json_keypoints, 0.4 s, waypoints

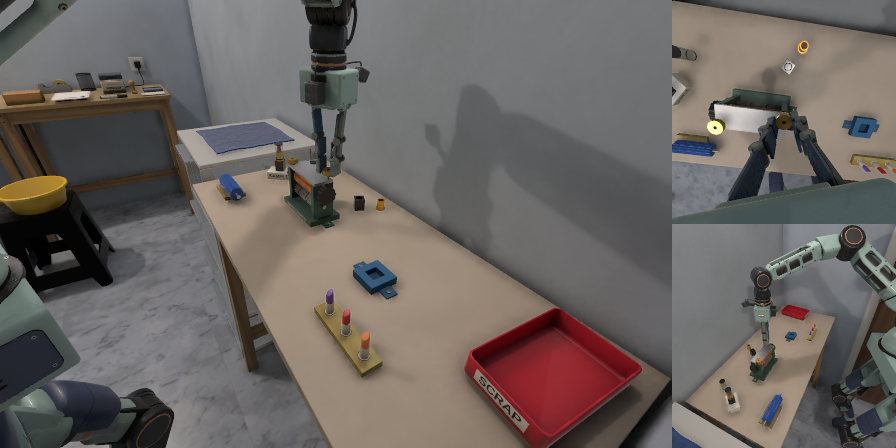R 591 -50 135, 0 0 -100, 3 -100 0, 24. Base. Camera 94 -440 388, 68 50 -54, 60 -80 1
{"arm": {"points": [590.8, -50.3, 255.0, 590.3, -27.9, 135.1, 591.5, -71.7, 134.9]}, "base": [0.0, 0.0, 0.000]}

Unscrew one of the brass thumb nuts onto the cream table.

{"arm": {"points": [564.7, -42.4, 276.4, 570.8, -29.2, 156.4, 559.5, -55.9, 156.4]}, "base": [0.1, 0.1, 0.000]}
